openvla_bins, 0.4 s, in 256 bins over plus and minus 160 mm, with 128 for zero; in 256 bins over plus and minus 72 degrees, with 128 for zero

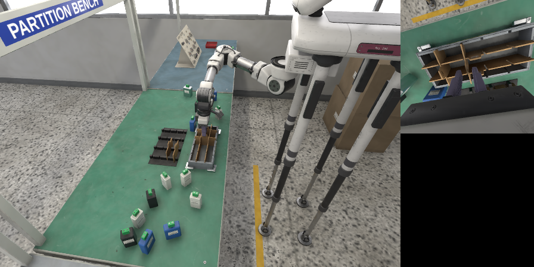R 23 -8 1176, 2 76 65, -16 64 -75, 24. Base. Camera 852, -2 -76 -64

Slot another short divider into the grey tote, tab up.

89 119 95 129 164 159 56 128 128 128
